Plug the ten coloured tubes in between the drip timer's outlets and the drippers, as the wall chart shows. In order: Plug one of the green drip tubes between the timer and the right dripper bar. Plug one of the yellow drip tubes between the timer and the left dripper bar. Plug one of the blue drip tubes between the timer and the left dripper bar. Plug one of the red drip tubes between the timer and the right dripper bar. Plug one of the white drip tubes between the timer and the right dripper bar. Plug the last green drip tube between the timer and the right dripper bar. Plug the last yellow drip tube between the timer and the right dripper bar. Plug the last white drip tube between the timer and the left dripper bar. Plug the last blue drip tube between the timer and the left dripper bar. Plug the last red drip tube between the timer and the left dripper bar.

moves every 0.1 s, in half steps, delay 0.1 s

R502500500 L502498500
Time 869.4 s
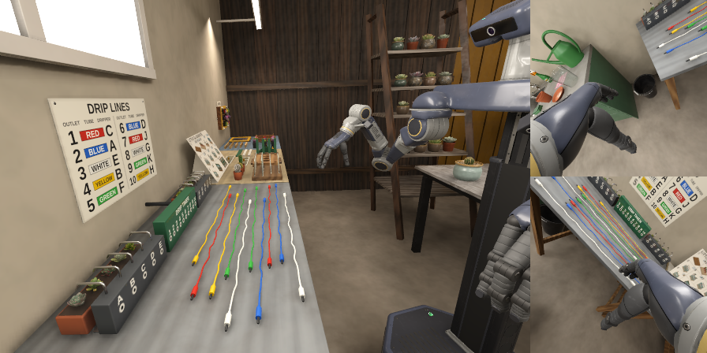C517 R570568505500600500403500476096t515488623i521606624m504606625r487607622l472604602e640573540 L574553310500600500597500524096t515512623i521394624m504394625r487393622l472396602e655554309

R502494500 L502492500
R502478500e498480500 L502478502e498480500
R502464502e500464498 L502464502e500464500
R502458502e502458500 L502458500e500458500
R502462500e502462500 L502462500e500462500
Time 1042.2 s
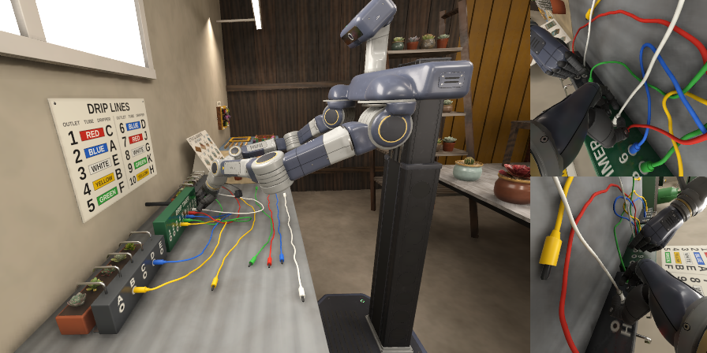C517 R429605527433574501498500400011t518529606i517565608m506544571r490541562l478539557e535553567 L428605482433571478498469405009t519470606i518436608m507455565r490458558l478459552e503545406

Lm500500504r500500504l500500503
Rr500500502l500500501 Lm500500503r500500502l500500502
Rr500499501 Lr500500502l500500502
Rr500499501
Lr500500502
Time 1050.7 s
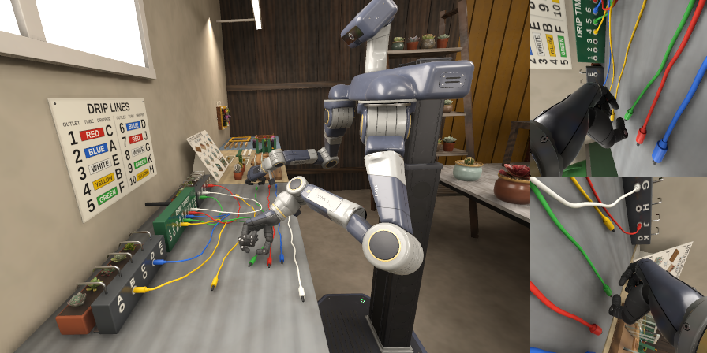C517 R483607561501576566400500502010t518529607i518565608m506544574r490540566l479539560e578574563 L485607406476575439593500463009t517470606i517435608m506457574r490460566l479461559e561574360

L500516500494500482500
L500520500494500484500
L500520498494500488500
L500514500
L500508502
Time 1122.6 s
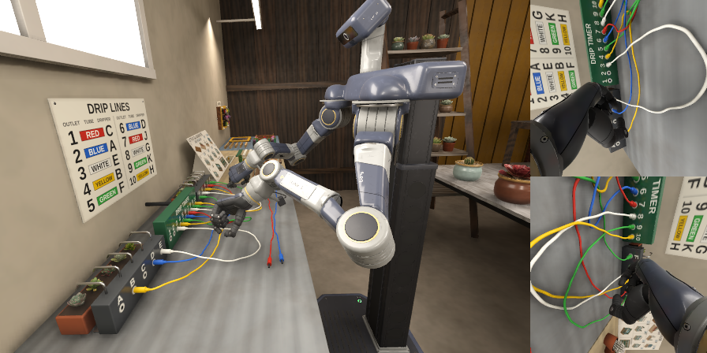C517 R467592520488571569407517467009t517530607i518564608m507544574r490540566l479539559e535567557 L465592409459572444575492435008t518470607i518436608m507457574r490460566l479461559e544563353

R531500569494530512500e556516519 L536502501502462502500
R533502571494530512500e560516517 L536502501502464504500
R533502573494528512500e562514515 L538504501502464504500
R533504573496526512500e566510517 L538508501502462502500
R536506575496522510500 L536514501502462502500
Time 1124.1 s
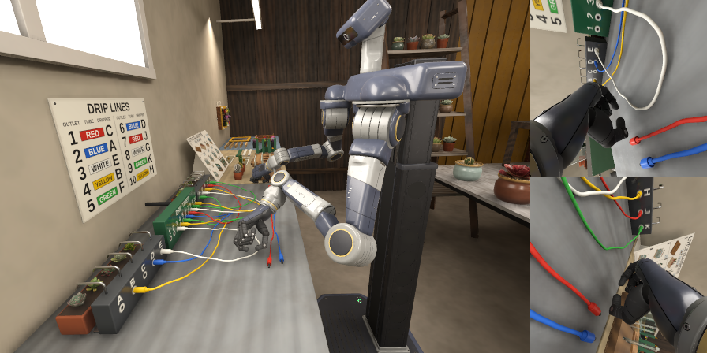C517 R489607569501575566400500501009t517530607i518564608m507544574r490540566l479539559e585566570 L485607409504575434600500506008t518470607i518436608m507457574r490460566l479461559e546583377

hold
hold
L500500498
R500498498 L500500496
hold
R502498498 L502500498
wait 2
B499500500
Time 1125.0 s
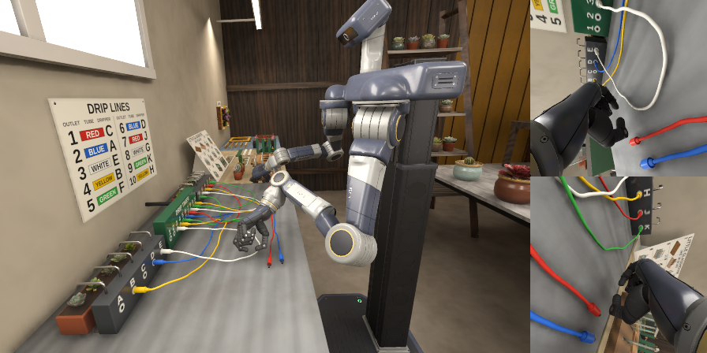C517 R489607569501575566400500501009t517530607i518564608m507544574r490540566l479539559e585566570 L485607409504575434600500506008t518470607i518436608m507457574r490460566l479461559e546582377

B490500500
B475500500
B462500500
B456500500
B461500500
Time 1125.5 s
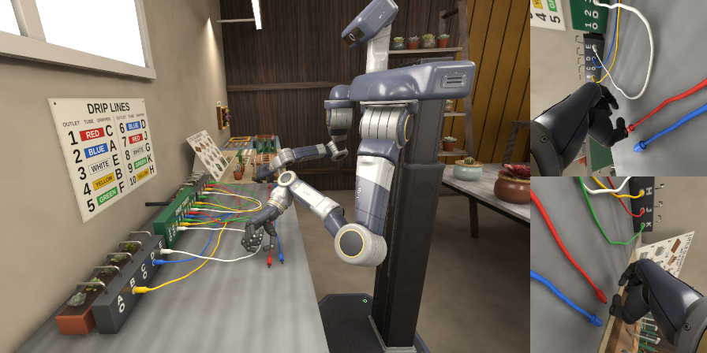C517 R498607569501575566400501501009t517530607i518564608m507544574r490540566l479539559e595566570 L494607408504575434600499506008t518470607i518436608m507457574r490460566l479461559e556582376

B475500500
hold
hold
hold
hold
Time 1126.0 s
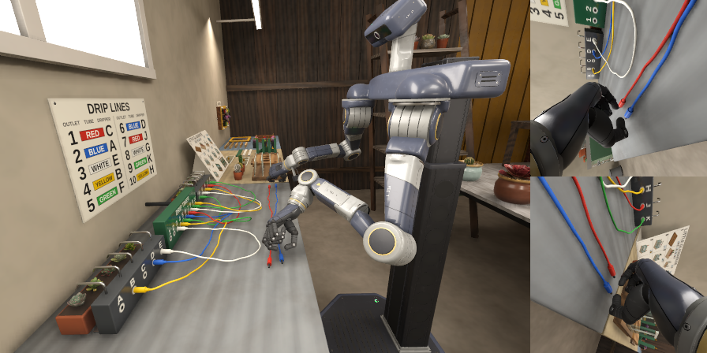C517 R510607569501575566400500501009t517530607i518564608m507544574r490540566l479539559e606567569 L506607408504575434600500506008t518470607i518436608m507457574r490460566l479461559e567582376

hold
hold
hold
hold
hold
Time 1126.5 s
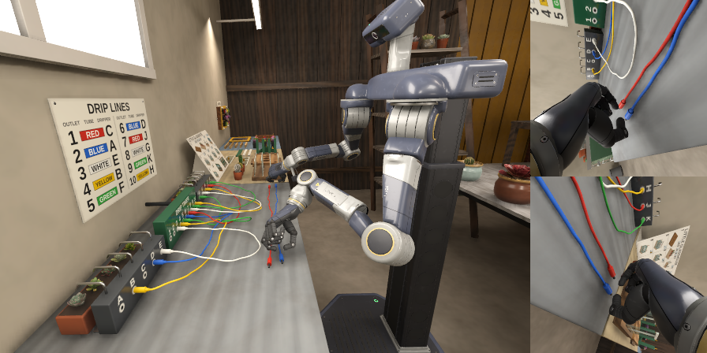C517 R510606569501575566400500501009t517530607i518564608m507544574r490540566l479539559e606566569 L506607408504575434600500506008t518470607i518436608m507457574r490460566l479461559e567582376

hold
hold
hold
hold
hold
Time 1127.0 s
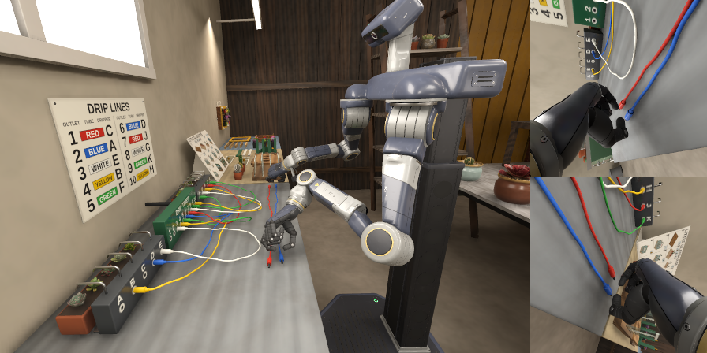C517 R510607569501575566400500501009t517530607i518564608m507544574r490540566l479539559e606566569 L506607408504575434600500506008t518470607i518436608m507457574r490460566l479461559e567582376

hold
R500508500500500512500e512494502
R500516500500500522500e522490504
R502520500500500520500e520492502
R504520498500500514500e512494502
R504516498e502492506
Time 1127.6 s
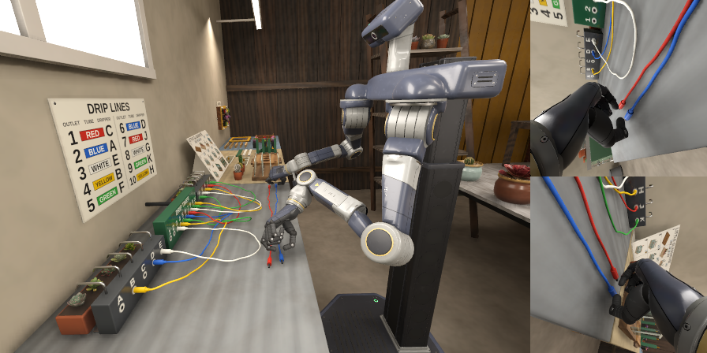C517 R509610569492575566401488501009t517530607i518564608m507544574r490540566l479539559e609565570 L506607408504575434600500506008t518470607i518436608m507457574r490460566l479461559e567583376

R506508500e498488510
R510502500e498484512
R512500498e498482514
R514500498500500498500e494480516
R514500498500500494500e488478518
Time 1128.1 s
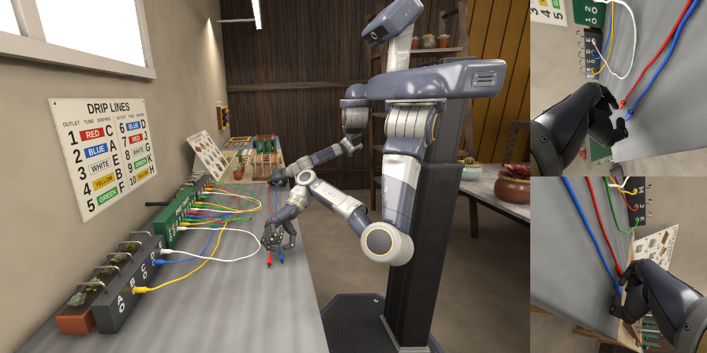C517 R511612569490575566401486501009t517530607i518564608m507544574r490540566l479539559e610561572 L506607408504575434600500506008t518470607i518436608m507457574r490460566l479461559e567582376

R510502498500500486500e471470527
R504502500500500480500e455464531
R500500500500500484500
R500498498500500490500
R502496498
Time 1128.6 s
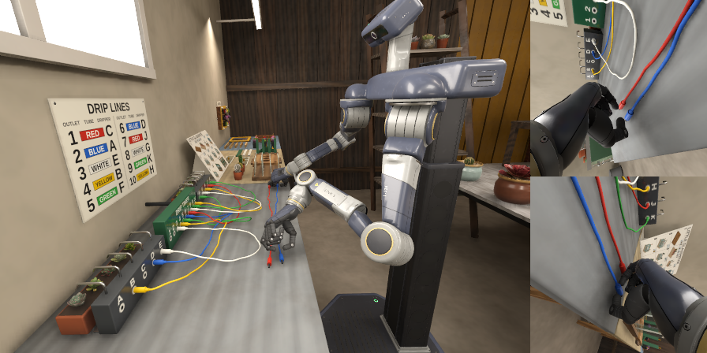C517 R513613569500575566400499501009t517530607i518564608m507544574r490540566l479539559e602554578 L506607408504575434600500506008t518470607i518436608m507457574r490460566l479461559e567582376

hold
hold
hold
hold
R500488498500502500500 L504508498
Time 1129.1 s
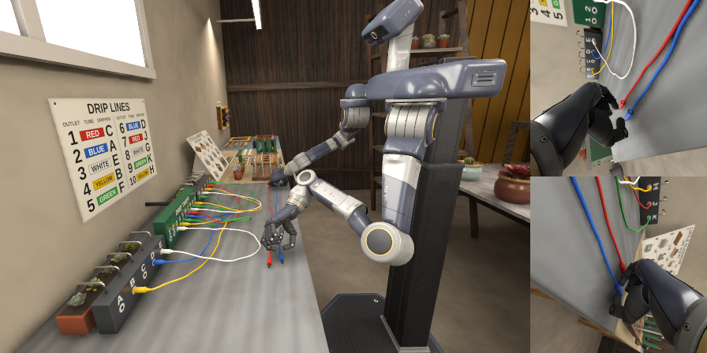C517 R513613569501576566400500501009t517530607i518564608m507544574r490540566l479539559e602554579 L506607408504575434600500506008t518470607i518436608m507457574r490460566l479461559e567582376

R500480498500504500500 L506518498
R496492498500504500500 L504524496
R494508500500504500500 L502526498502500502500
R496518500 L502524498
R498520498e492508498 L502518498
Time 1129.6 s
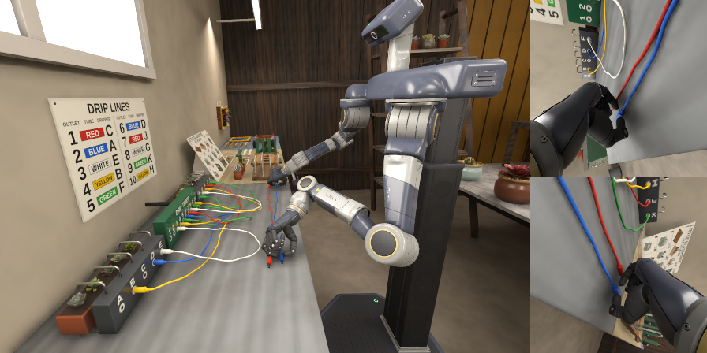C517 R512612569503576565400500504009t517530607i518564608m507544574r490540566l479539559e600555578 L506613408504576435600500506008t518470607i518436608m507457574r490460566l479461559e569583376

R502512498e494502500 L502512498
R502508498500500500500 Lt500501500
hold
hold
Ri500501501 Lt501501501
Rt501504501i500496501 Lt501496501i500504501
